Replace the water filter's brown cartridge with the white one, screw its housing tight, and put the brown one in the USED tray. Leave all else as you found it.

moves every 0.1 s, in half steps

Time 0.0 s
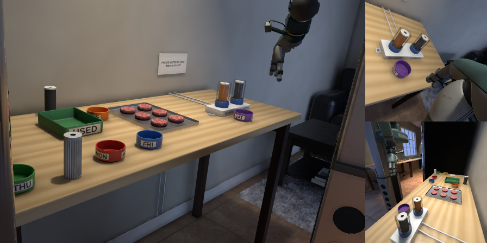C518 R582539512499600500511500599096t515488623i521606624m504606625e587408524

Rt500501500i500499500m500499500
R497500509498500501500t500505501i500497501m500498500
R490498525496502505500t500521504i499487503m500492501
R481498548492506510500t500509502i500493502m500498500
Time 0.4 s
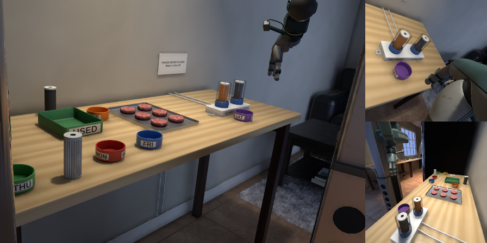C518 R581539515497600498512502599085t515499626i521598626m504602626e586406524

R471498569488508515500t500498500i500500499m500498500
R465496585485512517500i500505498
R461494594482514516500i500504499
R459494598482516516500
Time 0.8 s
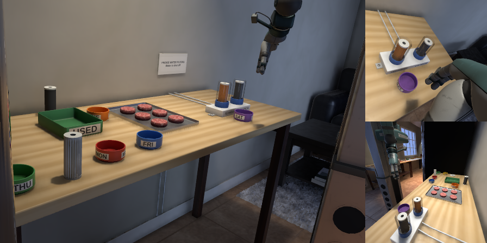C518 R573538533485598487520515597093t515493625i521601625m504602626e580396520

R458494601483518514500
R459496598483520514500
R459496598482520512500
R459496598480522510500
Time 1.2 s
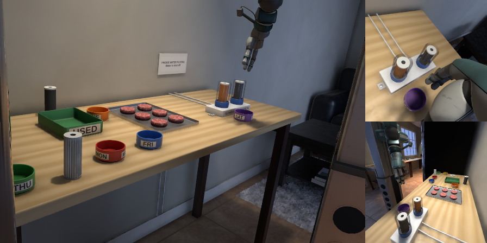C518 R563537554473594477531531590094t515493625i521601625m504602626e574393518

R460496597480524510500
R460498593481522508500
R464498588484522505500
R470498572489518505500
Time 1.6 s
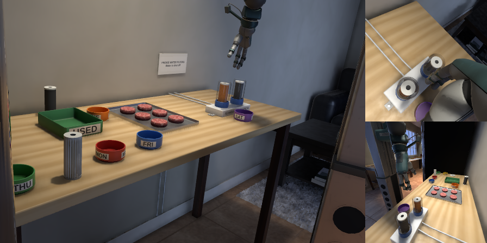C518 R555536573464588471544544579094t515493625i521601625m504602626e570400521

R479498552492514503500
R488498529494508502500
hold
hold
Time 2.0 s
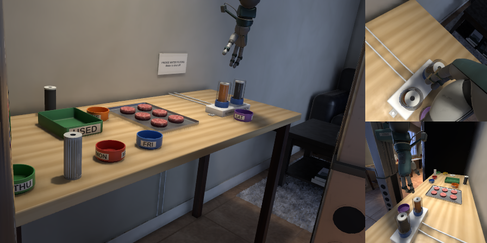C518 R552536579461587469547547575094t515493625i521601625m504602626e569404522

hold
R500500500
R500500500500504500500
R500504500498516504500
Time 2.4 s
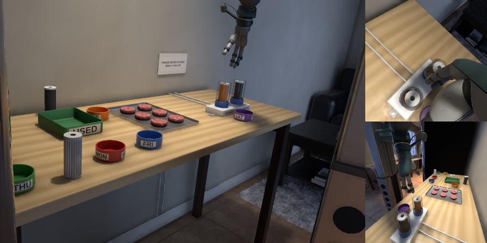C518 R552536579460587470548548573094t515493625i521601625m504602626e569404522

R502508499494534506500
R504512500491556508500
R504516500488574510500
R502518499488586510500
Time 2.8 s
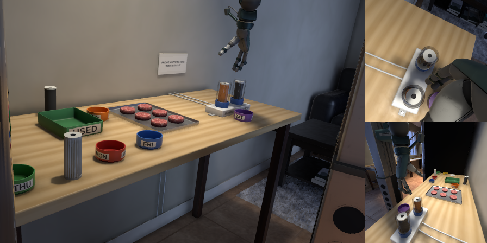C518 R552539579444582485571556542094t515493625i521601625m504602626e569406523

R501520497487592509500
R501520497485596507500
R499522498486598504500
R496532498488598503500
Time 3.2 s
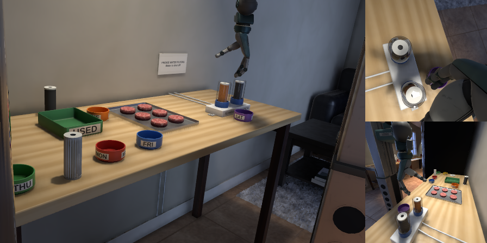C518 R552543580441579519577562481094t515493625i521601625m504602626e567410524

R495544496489596502500
R495562496493590500500
R495572496497580499500
R495564496500560500500
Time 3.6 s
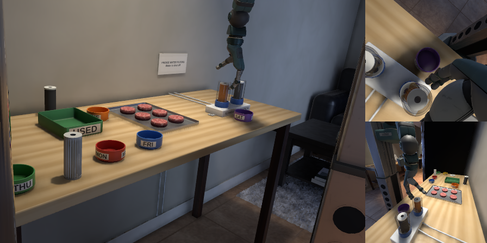C518 R552557580462580547550560438094t515493625i521601625m504602626e563421526

R498544497500540500500
R501522497500520500500
hold
hold
R500500500i500499500
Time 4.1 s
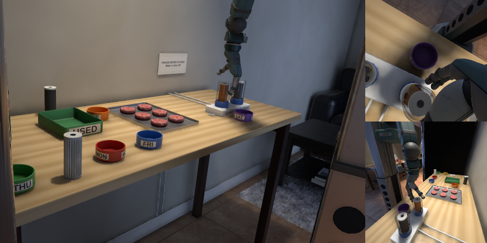C518 R552561580469580551542560432094t515493625i521601625m504602626e562426526

R500510500t500504500i500495500m500496500
R501520502
R501526502i500496500m500496500
R501526502t500503500i500496500m500495500
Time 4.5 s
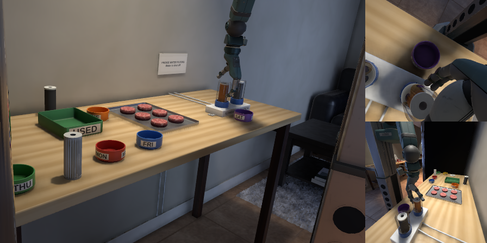C518 R552564580468580551542560432085t515497625i521596626m504598626e562430526

R500516500t500504500i500496500
Ri500496500m500495500
Rt500503500i500499500m500495500
R500500500500498500500t500503500i500501500m500495500
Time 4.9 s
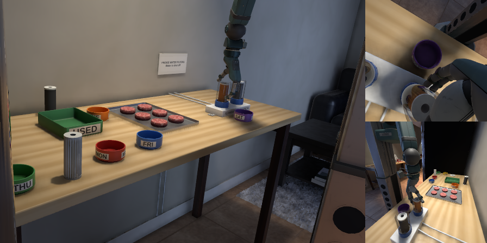C518 R552567580468580551542560432076t515501625i521593625m504592625e562432526

Rt500503500m500495500
R500500500500496500500t500503500m500500499
R501498502500492500500t500499500
R501498502500488500500t500515500i500489501m500494500
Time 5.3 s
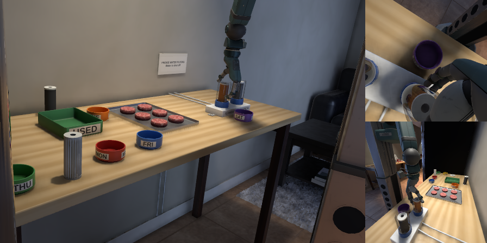C518 R552566580467580550544560433074t515503625i521594625m504591625e562432526

R503500501500480500500t501532497i500478500m500488499
R503500501500470500500t502533496i500477499m500488499
R504500502501458502500t501534495i500476498m501486498
R506500506503444501500t498534494i500476498
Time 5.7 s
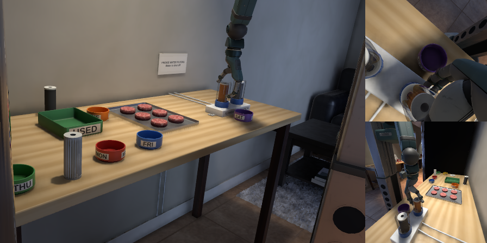C518 R552566580457581541557559443067t520507625i520591626m503588625e564432527

R505500508503428501500t495535494i501475498m502486498
R505500511504414502500t495536493
R503502512504398502500t494536493i501473498m502485498
R501502513504386502500t497537493m501484498
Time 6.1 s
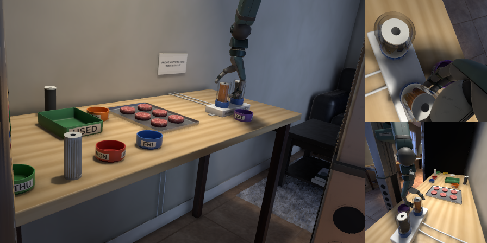C518 R552566580441580508579560486068t516507625i521591625m504589625e567434527

R499502513506382501500t499538493i500472498m501483498
R495502510506382501500t500540492
R492502510504382502500
R491502508501382502500t502542491i500470497m501481498
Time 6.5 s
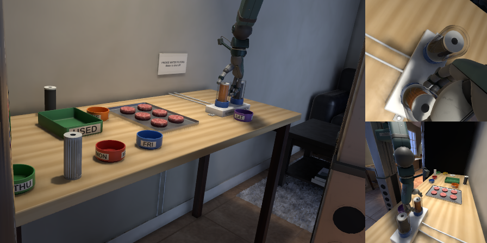C518 R552566581454580461561560551068t513507625i521590626m504590625e568439527

R490502507500382500500
R488502503497382499500
R487502501497382499500t504543491
R486502500496382498500
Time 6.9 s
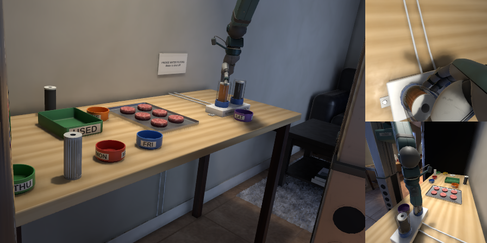C518 R552566581499581442500558581067t513507625i521589626m504589625e566445526

R486502497496382498500
R487502494494382499500
R489502490493382497500t505544490i499472497
R491502489494382499500
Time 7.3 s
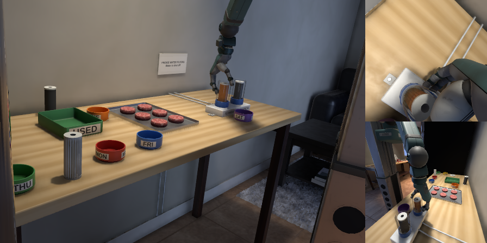C518 R552566581545581462439559554067t514507625i522589626m504589625e562446525

R492502488496382498500
R496502486494382499500
R497502485493382497500
R500502486495382496500
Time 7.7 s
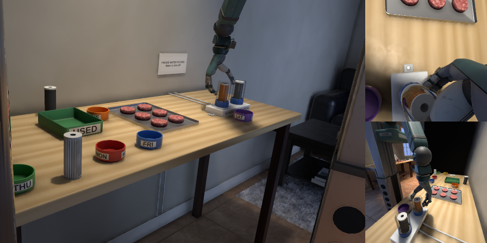C518 R552566581559580511421560489068t516507625i521590626m504589625e558441525

R503502486496382498500
R506502487496384498500
R508502490497398499500
R507502493500418500500
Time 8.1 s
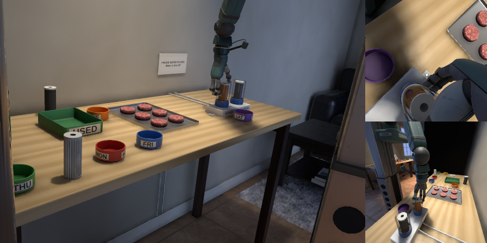C518 R551566581534580549455560434068t516507625i521590626m504589625e557435525

R506502494500440500500
R505502497503460501500
R502502496503480501500
hold
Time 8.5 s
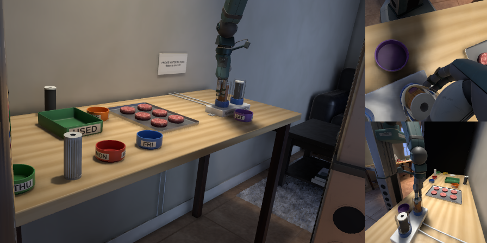C518 R552566581517581556479559422067t516507625i521590626m504589625e558434525

hold
Rt501533495i499478499m501486498
R501502497506504501500t500511500i500493501m500495500
R499502498506516501500t500499500i500501500m500501500
R497502499504532500500t501497500i500503500m500503500
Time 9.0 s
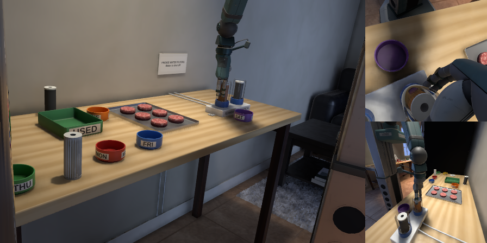C518 R552566580519581556475559423070t515505625i521591626m504589625e558434525

R496502500503554501500t501496500i500505500m500506500
R495502503503576501500t501489499i500511500m500511500
R493500504503596501500t501489499i500507500m500506500
R493500507500608500500t500494500i500500499m500502500
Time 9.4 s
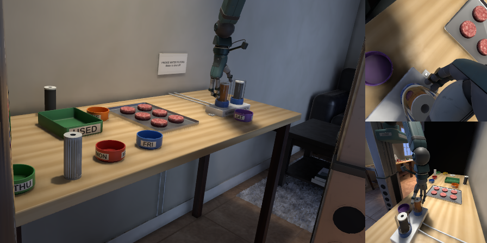C518 R552566580545580540440560447089t516495624i521601625m504598625e557437525

R495500510500612500500t500501500i500495500
R498500511500614500500
R500500512500614500500t499503500
R502500511500614500500
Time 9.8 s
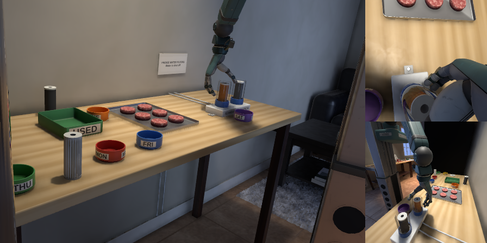C518 R551566581560580494421560508086t516496624i521596625m504597625e559444525

R504500509502614499500
R505500508502614499500
R507500507500614500500
R509500506502614499500
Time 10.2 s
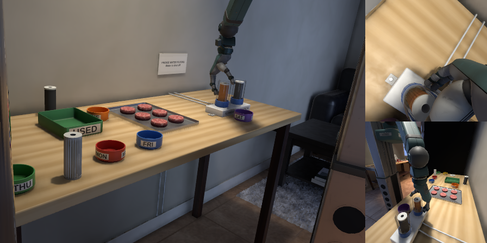C518 R552566581535580451453560565085t515497624i521596625m504597625e563448525

R509500503500614500500
R510500501500612500500
R509500499500614500500
R511500498500614500500
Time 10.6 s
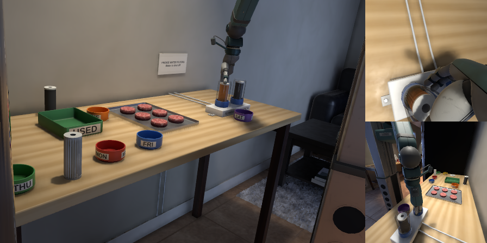C518 R552566581487580441517560578085t515497624i521596625m504597625e567445526

R509500496500612500500
R507500493502612499500
R506500491502614499500
R505500490500614500500
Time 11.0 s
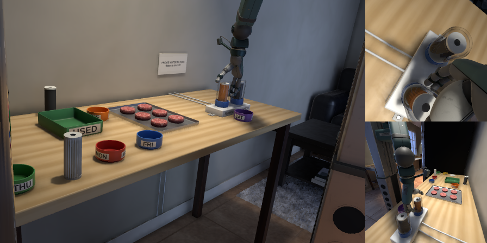C518 R552566581448580470569560540085t515497624i521596625m504597625e568437527

R502500489500614500500
R501498490500614500500
R498500489500614500500
R495500492500612500500
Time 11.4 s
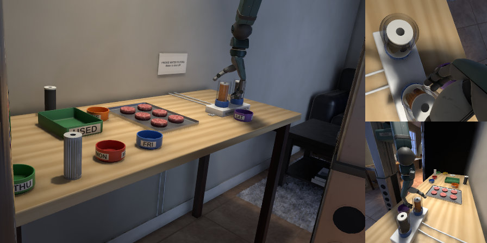C518 R552566581443580519576560475085t515497624i521596625m504597625e566432527

R495500492500598500500
R496500493500582500500
R497500495498560501500
R497500499500540500500
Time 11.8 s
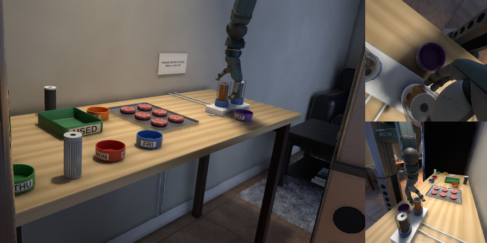C518 R552566580464580548548560436085t515497624i521596625m504597625e563431526

R498500501500520500500
hold
hold
Rt500506500i500495500m500495500
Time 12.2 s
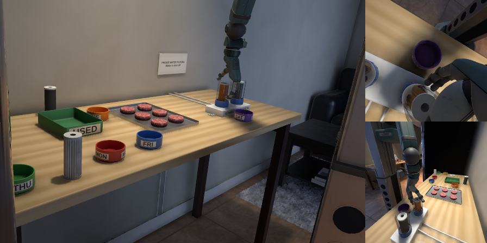C518 R552566580468580552542561432085t515497624i521596625m504597625e562431526

hold
Rt500505500i500495500m500495500
Rt500505500i500501500m500495500
R500498500500498500500t500505500i500501500m500495500
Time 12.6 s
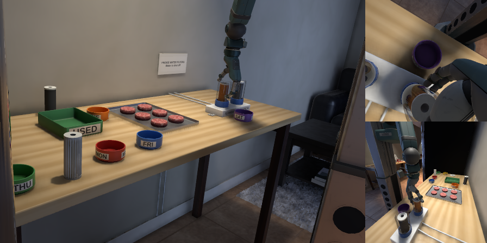C518 R552566580468580551542560432074t515503624i521594625m504591625e562431526

R500498500500494500500t500501500m500495500
R501500502500478500500t500504501i500496501m500499500
R504500502500460500500t500512501i500491501m501496500
R506500506500436500500t500521499i499486500m501493499
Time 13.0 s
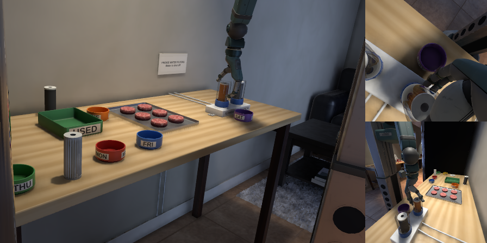C518 R552566580458580543556560443071t516505625i521592626m504590625e563431527

R505500508500414500500t500522498i499486500m501492499
R504500509500400500500
R504500509501392502500
R502500511503388501500i500486500m501491499
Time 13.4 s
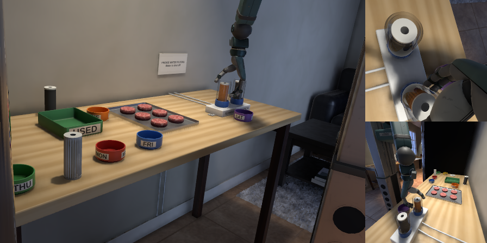C518 R552566581440580503580560495070t515507624i521592625m503591625e567433527

R499500510503388501500
R496500512501388502500
R495500510501388502500
R492500510501388502500
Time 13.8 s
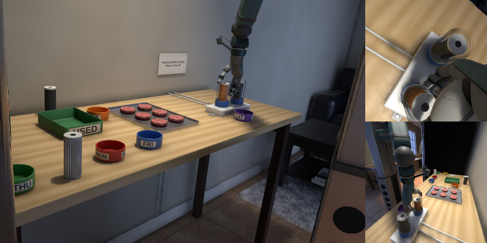C518 R552565581457580458557560555070t515507624i521592625m503591625e568438527

R491500508500388500500
R489500505500388500500
R488500503500388500500
R487500501500388500500
